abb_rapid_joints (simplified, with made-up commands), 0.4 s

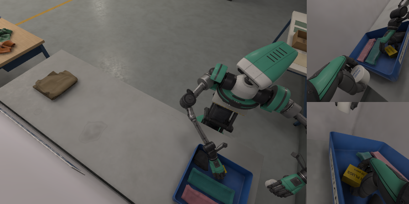R joints 89 23 -102 79 93 -25 10, 559 81 27, -9 30 -95, 69 70 15, 57, tips 15 11 125, 21 83 125, 4 83 125, -13 83 122, -28 86 109. L joints 62 75 -42 99 97 -59 -19, 550 325 204, 15 -10 -98, -79 59 -17, 51, tips 15 -16 125, 21 -82 126, 4 -81 125, -12 -76 122, -27 -78 109. Torso joints 241. Base. Camera 999 -255 1161, -52 -24 -82, -48 87 5
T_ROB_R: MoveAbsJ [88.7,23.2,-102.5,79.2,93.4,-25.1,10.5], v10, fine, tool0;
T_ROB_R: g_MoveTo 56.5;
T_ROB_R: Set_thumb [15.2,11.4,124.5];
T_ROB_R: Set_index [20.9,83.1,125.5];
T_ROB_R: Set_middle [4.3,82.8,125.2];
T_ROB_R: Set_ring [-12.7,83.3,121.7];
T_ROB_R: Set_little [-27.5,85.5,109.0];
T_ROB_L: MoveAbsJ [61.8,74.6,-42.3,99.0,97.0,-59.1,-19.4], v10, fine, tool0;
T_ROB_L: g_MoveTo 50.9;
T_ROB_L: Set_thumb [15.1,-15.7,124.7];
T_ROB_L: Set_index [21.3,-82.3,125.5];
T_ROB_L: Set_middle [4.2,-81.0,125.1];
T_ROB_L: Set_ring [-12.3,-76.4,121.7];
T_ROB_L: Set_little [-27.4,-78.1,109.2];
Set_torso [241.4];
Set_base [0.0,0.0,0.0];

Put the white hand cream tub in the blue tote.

T_ROB_R: MoveAbsJ [89.0,23.3,-102.4,79.6,93.3,-25.4,10.9], v10, fine, tool0;
T_ROB_R: g_MoveTo 62.0;
T_ROB_R: Set_thumb [15.2,8.3,124.5];
T_ROB_R: Set_index [20.9,85.6,125.5];
T_ROB_R: Set_middle [4.3,85.6,125.2];
T_ROB_R: Set_ring [-12.7,86.2,121.7];
T_ROB_R: Set_little [-27.6,88.1,109.0];
T_ROB_L: g_MoveTo 36.0;
T_ROB_L: Set_thumb [16.5,-32.7,121.7];
T_ROB_L: Set_index [20.7,-70.7,124.5];
T_ROB_L: Set_middle [3.7,-75.6,124.2];
T_ROB_L: Set_ring [-12.4,-77.1,121.7];
T_ROB_L: Set_little [-27.4,-77.9,109.2];
Set_base [0.2,0.0,0.0];
